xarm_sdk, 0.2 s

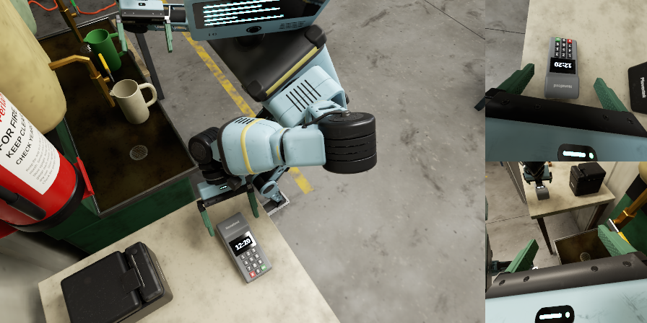R 395 -95 280, 30 79 -54, 95 -20 24, 110. L 412 398 100, 9 67 -74, 99 -13 0, 110. Camera 520 635 838, -25 -44 -86, -86 51 -1
right.set_servo_cartesian([394.9, -94.8, 280.2, 155.7, -53.9, 98.2])
right.set_gripper_position(850)
left.set_servo_cartesian([411.7, 398.3, 99.9, 179.7, -42.4, 82.8])
left.set_gripper_position(850)

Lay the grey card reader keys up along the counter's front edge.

right.set_servo_cartesian([395.0, -94.6, 280.1, 155.7, -53.9, 98.2])
left.set_servo_cartesian([411.4, 404.7, 79.9, 180.0, -41.9, 86.6])
